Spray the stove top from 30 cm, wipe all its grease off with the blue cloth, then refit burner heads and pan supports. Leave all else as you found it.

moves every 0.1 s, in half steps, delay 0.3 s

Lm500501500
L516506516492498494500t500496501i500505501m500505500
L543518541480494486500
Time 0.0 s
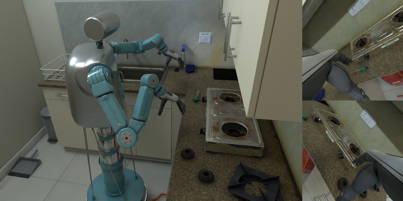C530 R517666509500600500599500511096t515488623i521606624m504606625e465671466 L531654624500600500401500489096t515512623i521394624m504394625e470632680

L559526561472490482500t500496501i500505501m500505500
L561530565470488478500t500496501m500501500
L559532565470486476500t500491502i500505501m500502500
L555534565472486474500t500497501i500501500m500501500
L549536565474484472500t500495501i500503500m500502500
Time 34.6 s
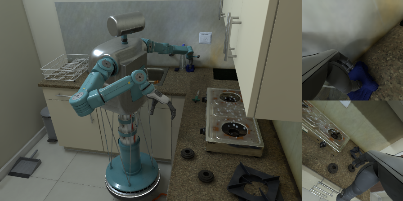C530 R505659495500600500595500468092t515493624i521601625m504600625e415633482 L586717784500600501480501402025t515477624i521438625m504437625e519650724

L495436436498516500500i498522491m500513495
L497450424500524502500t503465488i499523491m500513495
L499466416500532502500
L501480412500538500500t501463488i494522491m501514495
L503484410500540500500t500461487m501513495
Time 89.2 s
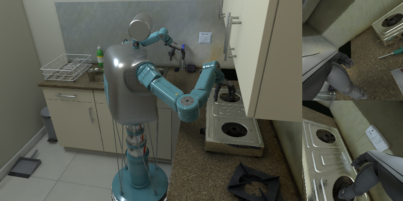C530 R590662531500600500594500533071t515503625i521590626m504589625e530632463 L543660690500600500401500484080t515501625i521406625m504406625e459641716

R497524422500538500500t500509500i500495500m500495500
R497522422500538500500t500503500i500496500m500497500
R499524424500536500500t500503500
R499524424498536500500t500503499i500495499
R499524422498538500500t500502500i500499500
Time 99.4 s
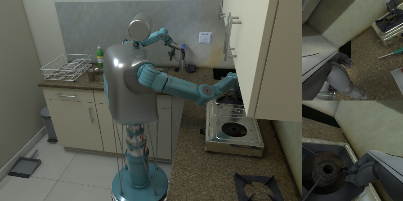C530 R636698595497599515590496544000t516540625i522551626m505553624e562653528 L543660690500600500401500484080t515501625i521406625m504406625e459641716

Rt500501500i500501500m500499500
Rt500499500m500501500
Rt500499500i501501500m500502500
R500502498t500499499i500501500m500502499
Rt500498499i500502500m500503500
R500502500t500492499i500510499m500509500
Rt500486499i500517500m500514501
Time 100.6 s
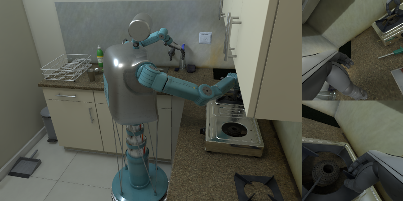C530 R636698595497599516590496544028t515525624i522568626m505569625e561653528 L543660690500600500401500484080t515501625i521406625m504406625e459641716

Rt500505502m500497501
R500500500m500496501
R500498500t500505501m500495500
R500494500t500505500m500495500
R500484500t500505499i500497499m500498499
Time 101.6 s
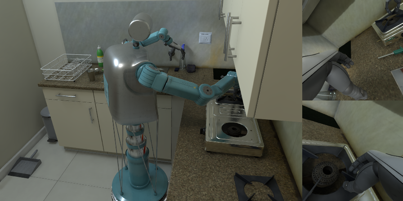C530 R636696595497599516590496544034t515522624i521569625m504573625e562652527 L543660690500600500401500484080t515501625i521406625m504406625e459641716

R481478418498518502500
R475506398498522502500
R474512394498522502500
R474512394498524502500
R474510394498524502500
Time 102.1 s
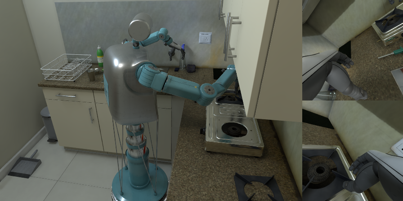C530 R633683584498599514593497536033t515523624i521571625m504571625e562648516 L543660690500600500401500484080t515501625i521406625m504406625e459641716

R474512394496524502500
R474512394496524502500e461488425
R474512394496524504500
R474510394498524504500
R474510394498524502500
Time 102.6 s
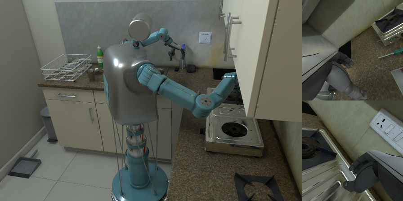C530 R627686556500599513599498515033t515523624i521571625m504571625e554651493 L543660690500600500401500484080t515501625i521406625m504406625e459641716

R476510394498522502500
R476512394496522502500
R476510394496524502500
R474510394496524502500
R474510392498524502500
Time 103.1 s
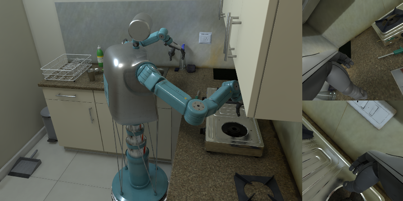C530 R621688531501599511600500496033t515523624i521571625m504571625e542646475 L543660690500600500401500484080t515501625i521406625m504406625e459641716

R474512394498524502500
R474512394496524502500
R474512394496524502500
R474510394498524502500
R474510392498524502500
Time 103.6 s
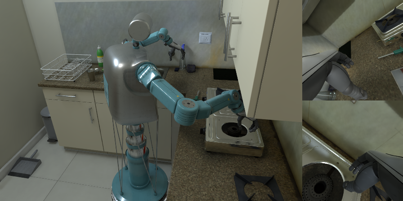C530 R615691503501600508597501474033t515523624i521571625m504571625e529636463 L543660690500600500401500484080t515501625i521406625m504406625e459641716

R474510394496524502500
R474512394496524502500
R476510394498524502500
R474510392496524502500
R474510394496524500500
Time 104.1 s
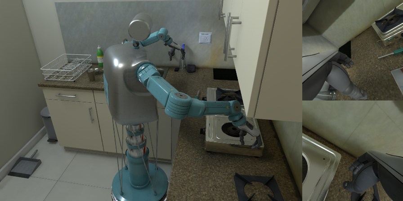C530 R608695472501600505588502452033t515523624i521571625m504571625e520624457 L543660690500600500401500484080t515501625i521406625m504406625e459641716

R474512394496524500500
R476510394496524502500
R476512394498524502500
R474512394498524502500
R479528412496520502500
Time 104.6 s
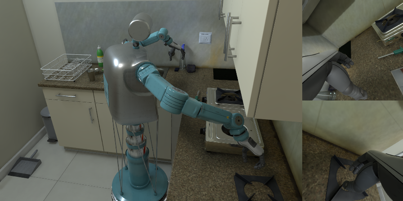C530 R602697444501600503575501434033t515523624i521571625m504571625e516618456 L543660690500600500401500484080t515501625i521406625m504406625e459641716

R487556446496512500500
R494560476498506500500
R498534492
hold
hold
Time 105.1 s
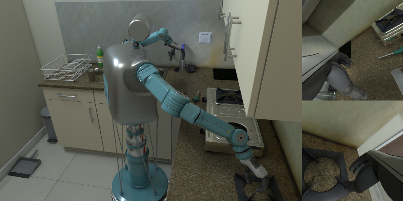C530 R597704420500600501562501421033t515523624i521571625m504571625e518623457 L543660690500600500401500484080t515501625i521406625m504406625e459641716

hold
R502518500t500503500i500497500m500497500
R502536502t500505500i500495500m500495500
R502546502i500495500m500495500
R500544502t500505500i500495500m500495500
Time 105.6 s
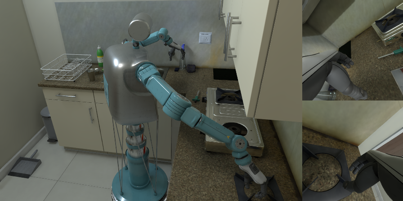C530 R596709419500600500561500421033t515523624i521571625m504571625e519626457 L543660690500600500401500484080t515501625i521406625m504406625e459641716

R500536502t500504500i500495500m500495500
R500526500t500504500i500495500m500495500
R500514498t500504500i500494500m500495500
R500506500t500504500i500494500m500495500
Rt500505500i500494500m500495500
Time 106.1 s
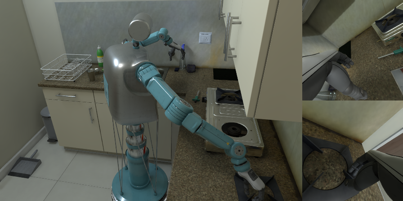C530 R596718419500600500561500421021t515529624i521565626m504565625e522633459 L543660690500600500401500484080t515501625i521406625m504406625e459641716

Rt500505500i500494500m500495500
Rt500505500i500494500m500495500
Rt500506500i500498500m500495500
Rt500506500m500500499
Rt500503499i500497499m500499499
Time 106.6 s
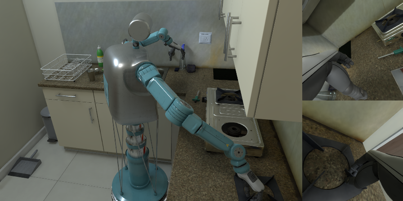C530 R596720419500600500561500421007t515534625i521556626m504557625e522635459 L543660690500600500401500484080t515501625i521406625m504406625e459641716

Rt501512495i499488496m500494497
Rt502523489i498480491m501490495
Rt504531484i498476488m501488494
Ri497478489m501490495
hold
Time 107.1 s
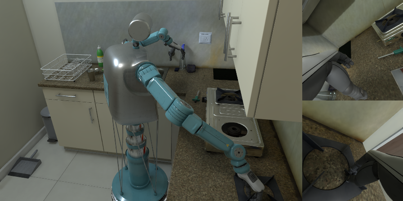C530 R597720419500600500561500421000t515539625i521553626m504554625e522635459 L543660690500600500401500484080t515501625i521406625m504406625e459641716

R500488500500500498500
R498464500502500490500
R498432500502500486500
R498406504502498486500
R504402520502490488500
R509416544504476490500e468434492
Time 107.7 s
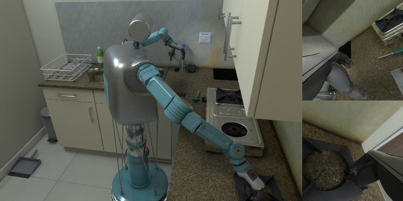C530 R596716419504600501561498421000t516540624i522552626m505552624e521632458 L543660690500600500401500484080t515501625i521406625m504406625e459641716

R515436564504466494500e472450496
R517450574502462498500
R517460578500462500500
R519462578500462500500
R519462576502462500500
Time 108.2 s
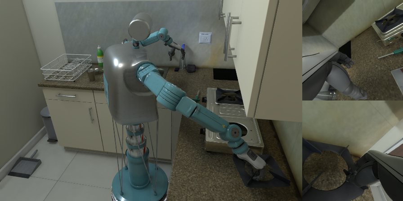C530 R599695429512599504574494433000t516540624i522551626m505552624e513613456 L543660690500600500401500484080t515501625i521406625m504406625e459640716

R517466576502460500500
R517470578502460500500
R519474578502462500500
R519478576502462498500
R517486576502460500500
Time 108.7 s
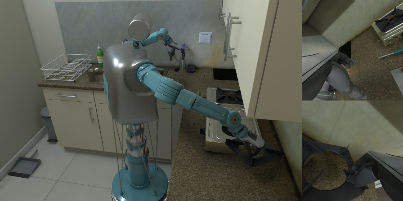C530 R603686450509599507593494463000t516540624i522551626m505552624e511607456 L543660690500600500401500484080t515501625i521406625m504406625e459640716

R517490576502460500500
R519494578502462500500
R519498578502462500500i497477488m500492496
R519502578502460500500
R517506576502460500500
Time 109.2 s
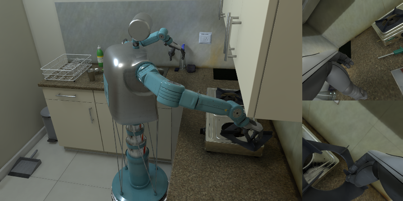C530 R608682470506599510600494497000t516540624i522551626m505552624e513610456 L543660690500600500401500484080t515501625i521406625m504406625e459640716

R519508576502462500500
R519508576502462500500
R519508578502462500500
R515518568502466500500
R511536552502474500500
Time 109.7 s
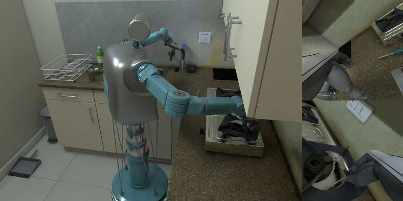C530 R612683490502599512595495532000t516540624i521552626m504552624e520622457 L543660690500600500401500484080t515501625i521406625m504406625e459640716

R506538530502484500500
R504520512
hold
R500498500
hold
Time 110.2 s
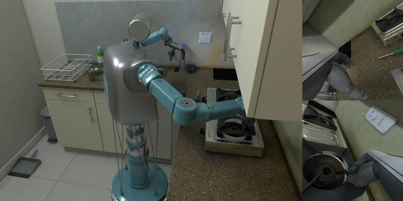C530 R615690503499599513584494553000t516540624i521552626m504552624e528636462 L543660690500600500401500484080t515501625i521406625m504406625e459640716

R498500500
R498510500504496502500m501493497
R500520498508494502500
R500524500
R500524500504498502500
R498520500
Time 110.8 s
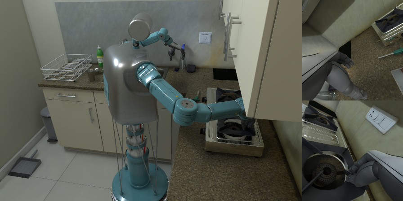C530 R615691504498599514584494554000t516540624i521552626m504552624e529637463 L543660690500600500401500484080t515501625i521406625m504406625e459640716

R500516500
R500512500500500500500
R500510500
hold
hold
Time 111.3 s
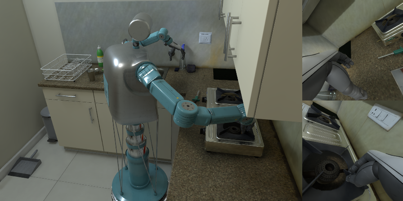C530 R615697504497599517583493556000t516540624i521552626m505552624e529640464 L543660690500600500401500484080t515501625i521406625m504406625e459640716

R500502500500500500500t503524489i498482492m500495498
Rt501508497i499494497m500498499
R498502500t500499500i500501500m500501500
Rt500499500m500501500
Rt500498500i500502500m500502500
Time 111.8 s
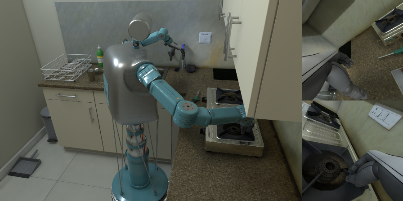C530 R615698504498599516582493556000t516540624i522552626m505552624e529641464 L543660690500600500401500484080t515501625i521406625m504406625e459640716

Rt500498500i500502500m500502500
Rt500494500i500508500m500506500
Rt500487500i500513500m500513501
Rt499479500i500516500m500515501
Rt499473499i500516499m499518500
Rt499469498i500517499m499516500
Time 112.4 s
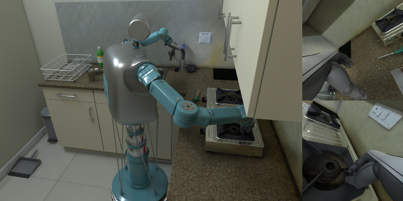C530 R615698504498599516583493556004t516537624i521556626m505556624e529641464 L543660690500600500401500484080t515501625i521406625m504406625e459640716

Rt500467496i500517499m499518500
Rt501468495i500517500m500518500
Rt502476496i500512500
Rt501486497m500506500
Rt498507503m500502500
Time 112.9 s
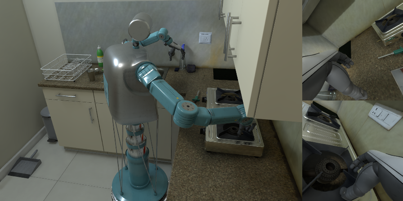C530 R615698504498599516583493556057t515507623i521580625m504579625e529641464 L543660690500600500401500484080t515501625i521406625m504406625e459640716

Rt498515505
Rt498515504
Rt500515503
R502500500t500514502
R502498502t500512502
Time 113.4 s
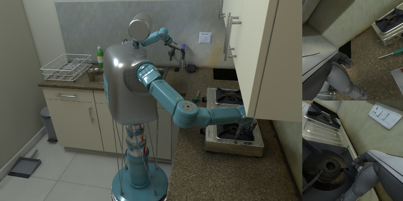C530 R615699504497599516583493556094t515485621i521594625m504594625e529641464 L543660690500600500401500484080t515501625i521406625m504406625e459640716

R500492502t500509501
R500480500
R500464500t500499500
R500450502t500495500
R494434508498502500500
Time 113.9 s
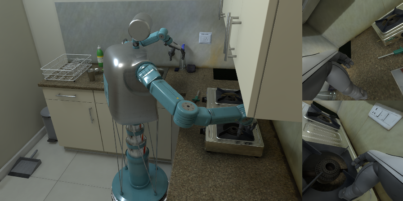C530 R615697504497599516583493556076t515503625i521594625m504594625e529640464 L543660690500600500401500484080t515501625i521406625m504406625e459640716

R486424518
R471430540494506500500
R455442565492508500500
R447448577490510500500
R447450577490510500500
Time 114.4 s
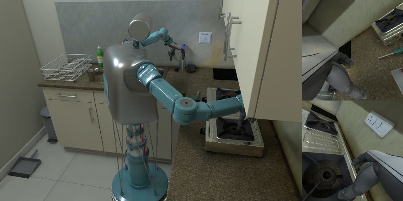C530 R614683506498599515583493555079t515500625i521594625m504594625e528634462 L543660690500600500401500484080t515501625i521406625m504406625e459640716

R449450577490510498500
R447452577490510500500
R447450577490512500500
R451452571492510500500
R469470544494506500500
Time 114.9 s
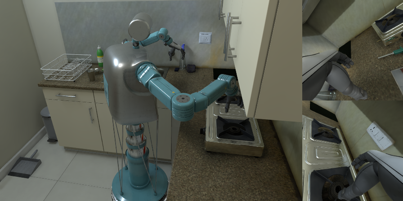C530 R601669524500600506587497549079t515500625i521594625m504594625e526629460 L543660690500600500401500484080t515501625i521406625m504406625e459640716

R488490516
hold
hold
hold
hold
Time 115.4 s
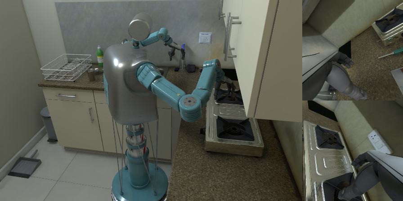C530 R591660537501600499591500542079t515500625i521594625m504594625e535635466 L543660690500600500401500484080t515501625i521406625m504406625e459640716

hold
hold
hold
hold
hold
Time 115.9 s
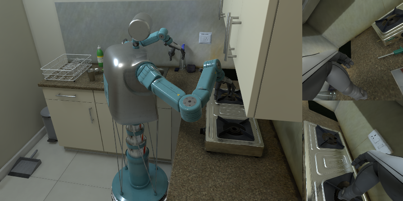C530 R591660537500600499590500543079t515500625i521594625m504594625e535635466 L543660690500600500401500484080t515501625i521406625m504406625e459640716

hold
hold
hold
hold
hold
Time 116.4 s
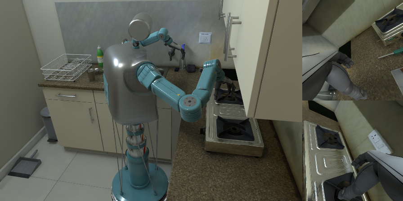C530 R591660537500600499590500543079t515500625i521594625m504594625e535635466 L543660690500600500401500484080t515501625i521406625m504406625e459640716

done
